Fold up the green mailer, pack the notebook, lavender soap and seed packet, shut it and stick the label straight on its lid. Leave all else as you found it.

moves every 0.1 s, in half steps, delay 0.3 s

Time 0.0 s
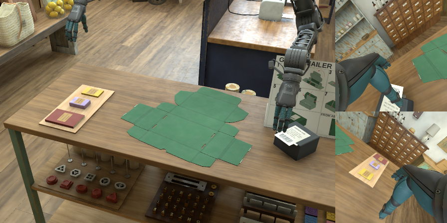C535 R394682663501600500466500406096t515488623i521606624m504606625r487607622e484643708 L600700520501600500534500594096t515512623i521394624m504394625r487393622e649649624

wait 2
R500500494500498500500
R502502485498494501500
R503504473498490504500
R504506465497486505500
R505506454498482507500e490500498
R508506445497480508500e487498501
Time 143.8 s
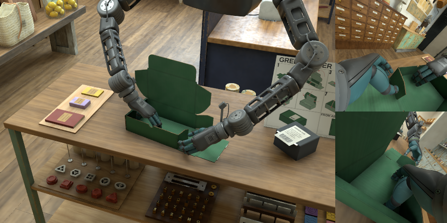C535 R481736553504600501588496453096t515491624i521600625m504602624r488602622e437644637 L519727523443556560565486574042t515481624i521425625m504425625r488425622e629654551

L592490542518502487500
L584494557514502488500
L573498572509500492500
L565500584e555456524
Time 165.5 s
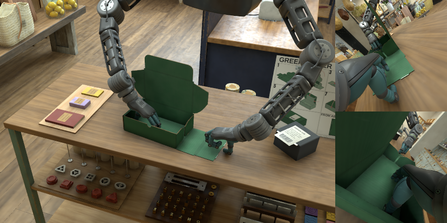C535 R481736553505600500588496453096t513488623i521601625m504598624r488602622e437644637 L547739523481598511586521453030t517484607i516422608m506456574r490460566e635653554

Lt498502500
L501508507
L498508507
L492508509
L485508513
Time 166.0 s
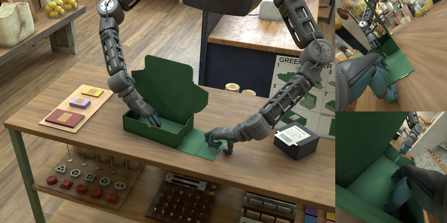C535 R481736553505600500588496453096t513488623i521601625m504598624r488602622e437644637 L547739523482598510586521453030t516484607i516422608m506456574r490460566e635653554

L483506514t499501500e492502497
L486504515
L493496514
L495488512
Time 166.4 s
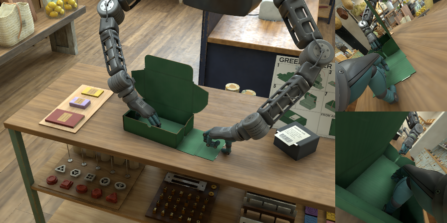C535 R481736553505600500588496453096t513488623i521601625m504598624r488602622e437644637 L545739524482598510586521453031t515485607i516422608m506456574r490460566e634654553

L494482511
L494480511t501498499
Lt501497499
L495496510t502496499
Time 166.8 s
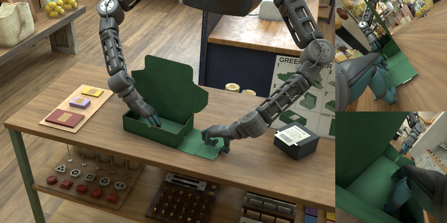C535 R481736553505600500588496453096t513488623i521601625m504598624r488602622e437644637 L544737525482598510586521453033t514487608i516422608m506456574r490460566e634653553

Lt502496498
Lt502495498
L495500512
L491490514
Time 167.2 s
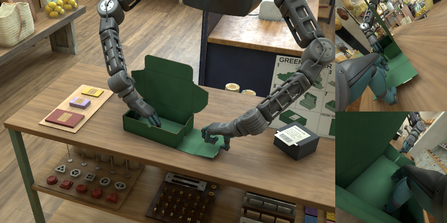C535 R481736553505600500588496453096t513488623i521601625m504597624r488602622e437644637 L544735525482598510586521453033t515487608i516422608m506456574r490460566e635652552

L485478516t501496498
L480474517
L477476520t500496498
L474478522
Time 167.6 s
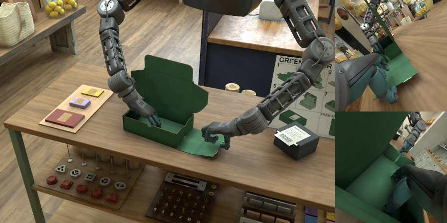C535 R481736553505600500588496453096t513487623i521601625m504597624r488602622e437644637 L544733525482598510586520453032t516485608i516422608m506456574r490460566e636651552

L473482524t499496498
L479492521
hold
Lt498498499
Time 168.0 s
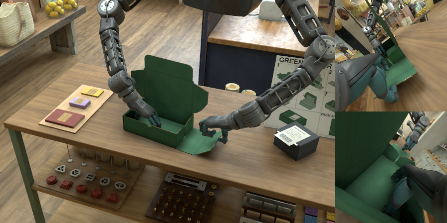C535 R481736553505600500588496453096t513487622i521601625m504596624r488602622e437644637 L541727526482598510586520453031t517484607i516422608m506456574r490460566e637649551

hold
hold
L510518505t498500500
L527530495
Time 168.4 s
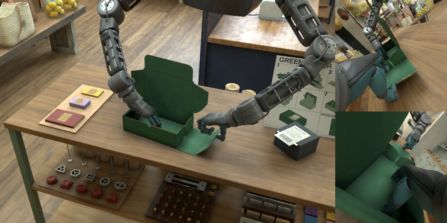C535 R481736553505600500588496453096t513487622i521601625m504596624r488602622e437644637 L540725527482598509586520453029t517482606i516422608m506456574r490460566e637649551

L533536489t498500500
L532536488t499501500
L522540492t500502501
L508542501t501502501e483514502
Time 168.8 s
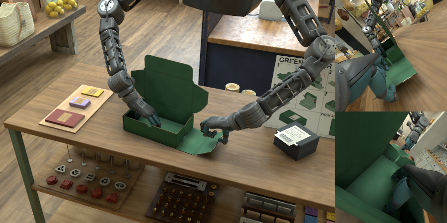C535 R481736553505600500588496453096t513488623i521601625m504598624r488602622e437644637 L543729526482598510586521453029t515482606i516422608m506456574r490460566e638649552

L489530509e483510499
L481512514501500502500
L479494516505500509500
L483482514509500519500
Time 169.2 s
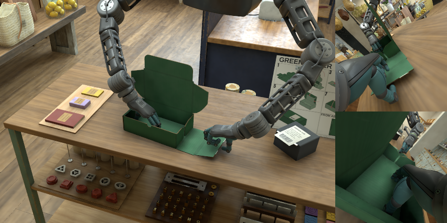C535 R481736553505600500588496453096t513488623i521601625m504598624r488602622e437644637 L546737524481598511585522453030t515484607i516422608m506456574r490460566e636652553

L488470511514500525500
L492462509517500528500
L489456509516500531500
L486452512515500529500
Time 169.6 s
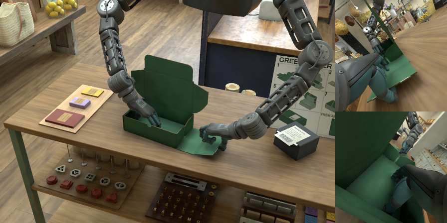C535 R481736553505600500588496453096t513488623i521601625m504598624r488602622e437644637 L541735527472595516583532454031t516485607i516422608m506456574r490460566e634655554

L481450514513500524500
L475450517510500518500t500500499e501498502
L469452519508500512500
L467456520504500507500
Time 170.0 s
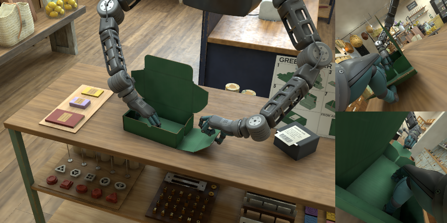C535 R481736553505600500588496453096t513488623i521601625m504598624r488602622e437644637 L537724529453584526574554459031t516485607i516422608m506456574r490460566e634657557

L463460524504500505500
L459464526
L454470530500500500500t500499500
L453476531497500497500
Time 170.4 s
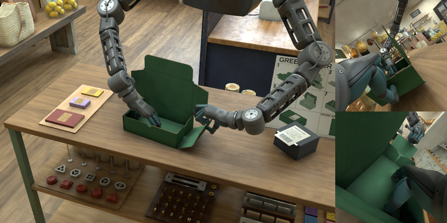C535 R481736553505600500588496453096t513488623i521601625m504598624r488602622e437644637 L530714533446579530569561461031t516485607i516422608m506456574r490460566e635657557

L453484531498500494500
L451490529496500493500e480496483
L454496530496500493500t501500500
L459502526496500493500
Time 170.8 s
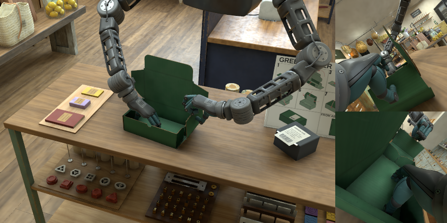C535 R481736553505600500588496453096t513488623i521601625m504598624r488602622e437644637 L519707539447580529570560461030t515484607i516422608m506456574r490460566e633657556

L463510524496500493500t501501500
L469516522496500493500
L476528518498500494500
L485538513498500494500
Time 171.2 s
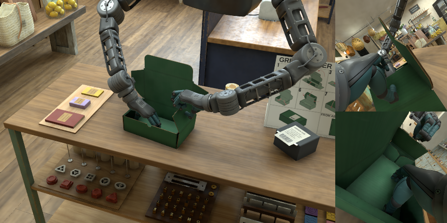C535 R481736553505600500588496453096t513488623i521601625m504598624r488602622e437644637 L509707544452583527573555459030t516484607i516422608m506456574r490460566e628657553

L492544509
L501544504
L505532503
Lt499504500
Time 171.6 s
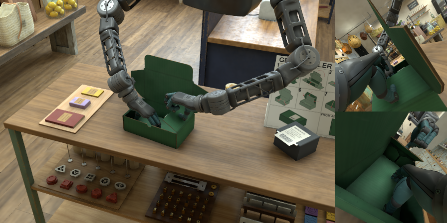C535 R481736553505600500588496453096t513488623i521601625m504598624r488602622e437644637 L504713547456586525575551458029t516483607i516422608m506456574r490460566e623659553

hold
L508508503t499504500
L520488496504500507500t499504500
L533468487508500512500e530492503
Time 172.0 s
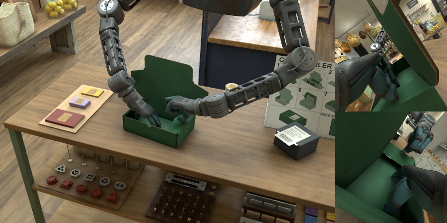C535 R481736553505600500588496453096t513488623i521601625m504598624r488602622e437644637 L504716547457587524576550458029t517483607i516422608m506456574r490460566e621660554

L548462479509500513500t499502499e540486503
L559466470508500515500
L573480465506500513500t500500499
L582494460506500510500t500499499
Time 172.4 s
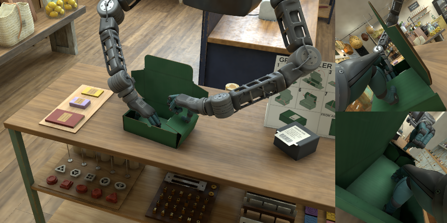C535 R481736553505600500588496453096t513488623i521601625m504598624r488602622e437644637 L508712545453584527573554459033t516486608i516422608m506456574r490460566e624659554

L588506455505500509500
L591516452504500507500t501499500e528488505
L592528454505500506500e518490503
L590538454504500505500e505498503
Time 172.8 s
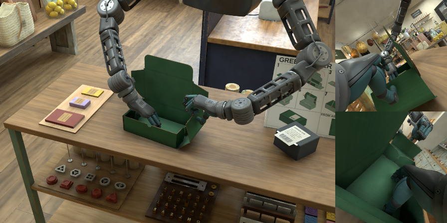C535 R481736553505600500588496453096t513488623i521601625m504598624r488602622e437644637 L523708537445578530568562462032t515485607i516422608m506456574r490460566e634657556

L582552460503500503500e491508502
L572558467501500504500e480512499
L545538482e483510499
L517514495
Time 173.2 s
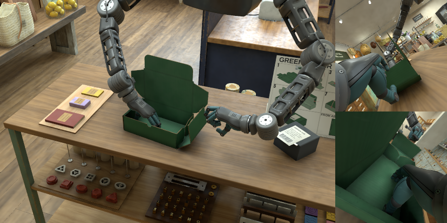C535 R481736553505600500588496453096t513488623i521601625m504598624r488602622e437644637 L542714526442575532565567464031t516485607i516422608m506456574r490460566e638656558

L504504502
hold
hold
Lt500501503i499497505
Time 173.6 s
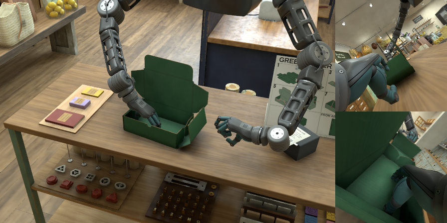C535 R481736553505600500588496453096t513488623i521601625m504598624r488602622e437644637 L549721523440573533564568464031t516485607i516422608m506456574r490460566e635657558

Lt502508512i498489514
Lt500518516i499479516
Lt499524512i501478510
Lt499518505
Lt500511500i501494499
Lt499504499
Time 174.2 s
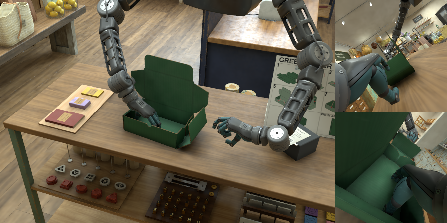C535 R481736553505600500588496453096t513488623i521601625m504598624r488602622e437644637 L549721523441574533564568464045t518493619i514409622m506456574r490460566e635657558

hold
L501500504t499494501i500505501
L485500513t500486501i500512501
L470500521t500485501i500512500
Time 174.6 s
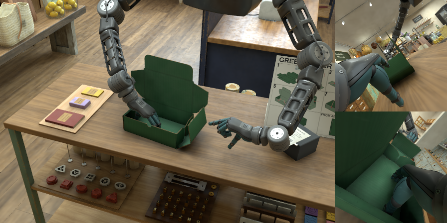C535 R481736553505600500588496453096t513488623i521601625m504598624r488602622e437644637 L549721522441574533564568464071t516512623i515396624m506456574r490460566e635657558

L461498526i500508499
L464496526i500509499
L466496525t500497498i500513500
L467496523t500490499i500513500
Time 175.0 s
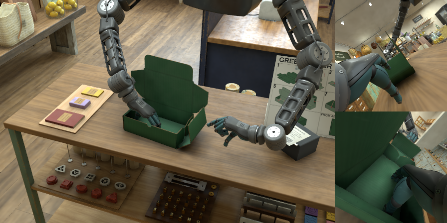C535 R481736553505600500588496453096t513488623i521601625m504598624r488602622e437644637 L546721525441574533564568464054t515501625i515408626m506456574r490460566e635658558

L469494522t500488500i500511500e497502500
L470492521501498502500t500488500i500505500e499502498
L472492517t500500501i500501500
L473494518t500493500i500509499m500500499r500500499
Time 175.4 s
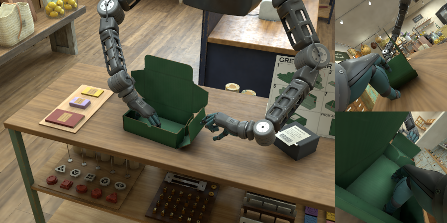C535 R481736553505600500588496453096t513488623i521601625m504598624r488602622e437644637 L538719530441574533564568464040t515493624i515421625m506456574r490460566e634660559

L473494518t501482496i502521495m500500497r500500497
L475496517501500502500t502468491i504532489
L476496518t500501500i499493501m500500502r500500501
L479498516i497479505m500500502
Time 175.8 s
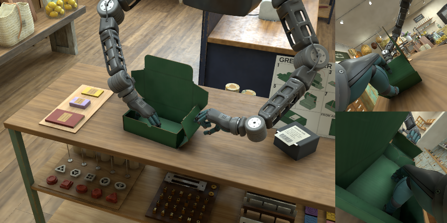C535 R481736553505600500588496453096t513488623i521601625m504598624r488602622e437644637 L531718533440573532564568465028t515485625i516427625m506456574r490460566e633661559

L481500514m500500502
L481500514i498485502m500500501r500500501
L482500516
L483500514
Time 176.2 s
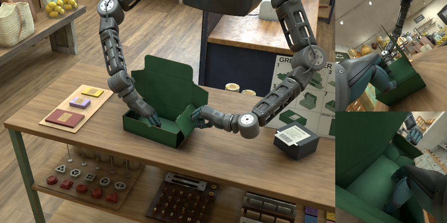C535 R481736553505600500588496453096t513488623i521601625m504598624r488602622e437644637 L525717536439572533564569465012t516472623i516435624m506456574r490460565e631662560

L488502513i500499500
L491504514t500497500
L492506515500500497500t500491499i501509499m500500498r500500499
L492508515499500496500i501510499m500500497r500500498e498496494
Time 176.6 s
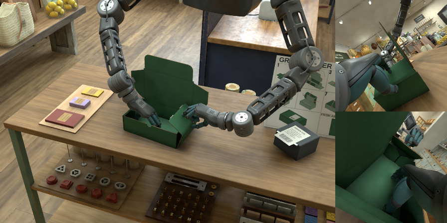C535 R481736553505600500588496453096t513488623i521601625m504598624r488602622e437644637 L521716539439572533564569465026t515480624i514421626m506456574r490460566e629663560

L494508511496500493500r500500497
L498508507494500487500t501494499i501506499m500500498
L500510506491500484500m500500498r500500498
L498512504490500482500t501496500i500505499m500500498r500499498
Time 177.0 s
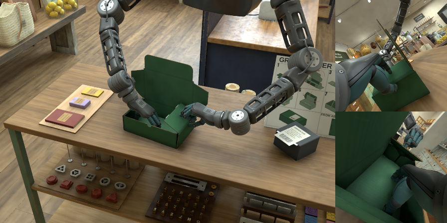C535 R481736553505600500588496453096t513488623i521601625m504598624r488602622e437644637 L518717542441574532565568465018t514475624i515427625m506456573r490460565e628663560

L497512505491500481500t501497500m500500497r500499498
L498514507490500479500m500500497r500499497
L495514507487500476500t500500501i500501500
L494514508487500476500t500502500i500499500r500500499
